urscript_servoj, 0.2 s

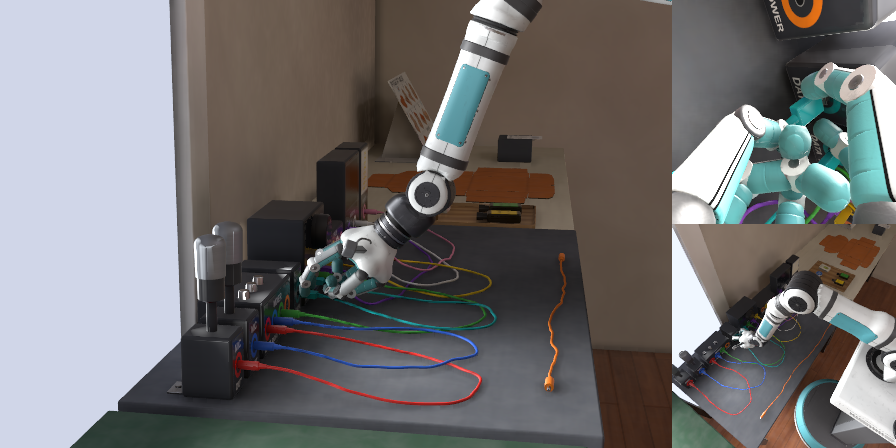R joints -12 67 93 16 -25 66, 741 110 32, 69 2 -72, 23 -95 20, 28, tips 0 13 125, 33 -11 147, 20 28 147, 15 -11 103, 22 8 80. Torso joints 813. Base. Camera 407 1730 519, 18 -96 -21, -98 -19 0
servoj([-0.2012, 1.1703, 1.6227, 0.2802, -0.4288, 1.1517])
rq_move(210)
set_thumb([0.000, 0.013, 0.125])
set_index([0.033, -0.011, 0.147])
set_middle([0.020, 0.028, 0.147])
set_ring([0.015, -0.011, 0.103])
set_little([0.022, 0.008, 0.080])
set_torso([0.813])
set_base([0.000, 0.000, 0.0000])

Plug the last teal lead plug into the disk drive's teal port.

servoj([-0.2121, 1.1581, 1.6491, 0.3233, -0.4342, 1.1218])
rq_move(191)
set_thumb([0.000, 0.028, 0.099])
set_index([0.033, -0.011, 0.146])
set_ring([0.013, -0.017, 0.094])
set_little([0.020, 0.007, 0.094])
set_base([0.000, 0.000, -0.0005])
